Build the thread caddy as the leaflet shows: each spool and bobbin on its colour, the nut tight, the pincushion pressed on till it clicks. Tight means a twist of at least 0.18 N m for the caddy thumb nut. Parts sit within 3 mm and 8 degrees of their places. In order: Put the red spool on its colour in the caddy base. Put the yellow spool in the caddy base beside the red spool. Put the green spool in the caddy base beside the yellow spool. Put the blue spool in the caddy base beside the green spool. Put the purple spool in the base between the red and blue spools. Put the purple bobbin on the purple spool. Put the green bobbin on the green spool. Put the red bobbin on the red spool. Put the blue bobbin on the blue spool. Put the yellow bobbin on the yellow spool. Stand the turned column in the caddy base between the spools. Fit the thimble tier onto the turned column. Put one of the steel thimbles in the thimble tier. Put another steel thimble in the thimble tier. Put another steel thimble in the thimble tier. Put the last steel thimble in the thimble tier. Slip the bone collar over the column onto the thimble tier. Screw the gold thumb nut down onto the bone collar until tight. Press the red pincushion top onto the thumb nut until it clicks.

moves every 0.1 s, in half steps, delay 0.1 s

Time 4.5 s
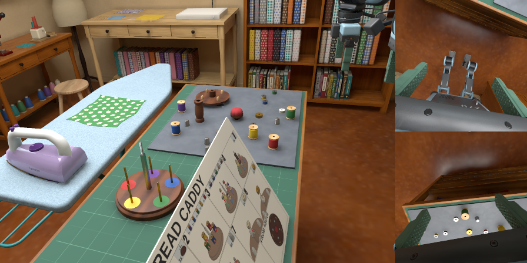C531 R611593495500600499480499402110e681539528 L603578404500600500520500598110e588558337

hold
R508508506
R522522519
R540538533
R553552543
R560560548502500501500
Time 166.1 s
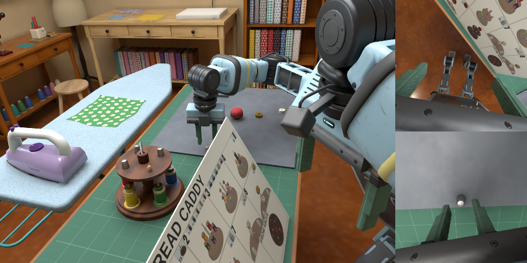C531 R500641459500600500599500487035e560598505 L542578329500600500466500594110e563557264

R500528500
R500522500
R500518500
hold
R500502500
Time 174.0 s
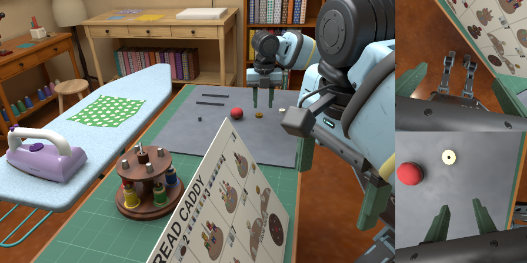C531 R553628497500600499599500487039e626597498 L541578329500600500466500594110e564557264

R574524576
R570528574
R568536574
R555540559
R536540538
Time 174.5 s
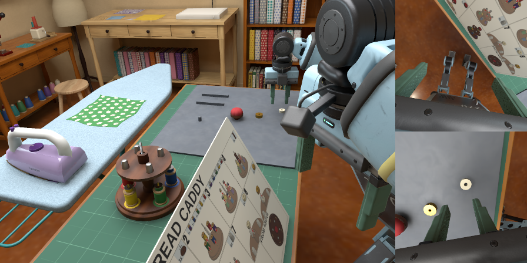C531 R571637516500600499599500487039e640601487 L542578329500600500466500594110e563557264

R516528518
R506512507
hold
hold
R496514500
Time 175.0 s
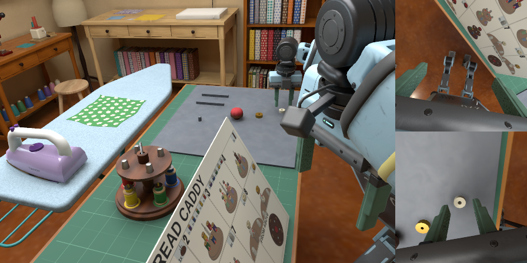C531 R574640519500600500599500487039e641603486 L542578329500600500466500594110e563557264

R494528499
R496528500
R498522499
R500512500
R500504500502500501500
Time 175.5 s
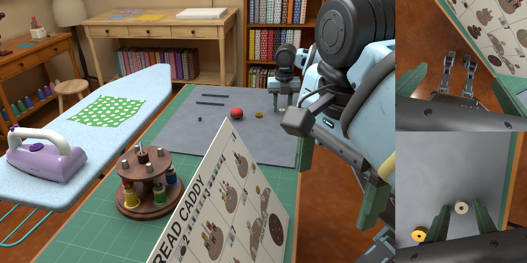C531 R573646519500600500599500487039e641605486 L542578329500600500466500594110e563557264

hold
R500500500500500500479
hold
hold
hold
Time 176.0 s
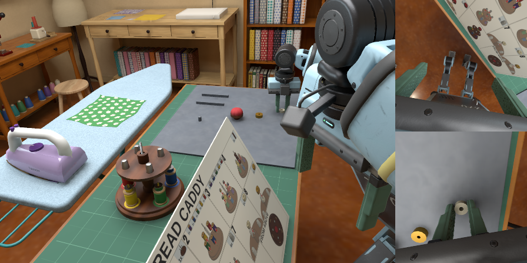C531 R573646519500600501599500487021e641605485 L542578329500600500466500594110e563557264

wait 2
R495486496
R486470487499500502500
R465462469
R444460449
R429460438
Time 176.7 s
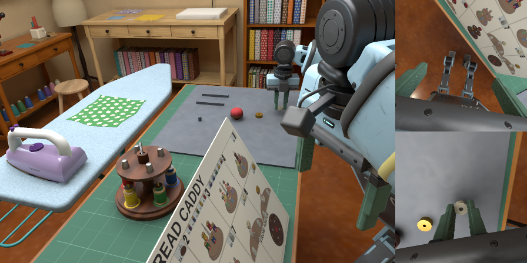C531 R568640514499600500599501487021e637602489 L542578329500600500466500594110e563557264

R425462432
R421464430
R421464430
R422464429
R420466428
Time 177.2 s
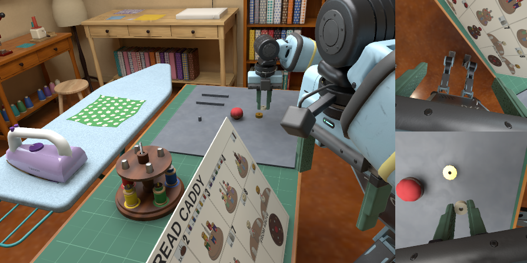C531 R547630495500600501599500487021e618596502 L542578329500600500466500594110e563557264

R420468430
R420468430
R420466428
R420468428
R420468430e368496503
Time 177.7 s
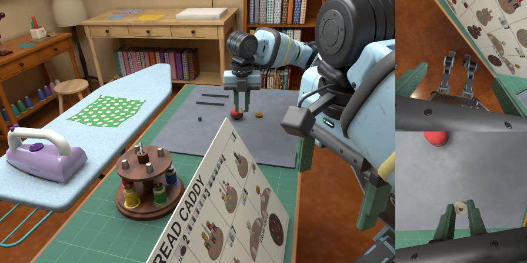C531 R525620475500600500599500487021e586591509 L542578329500600500466500594110e563557264

R422466429e368498492
R422466429e370496482
R420468428e375490471
R420468430
R420468428
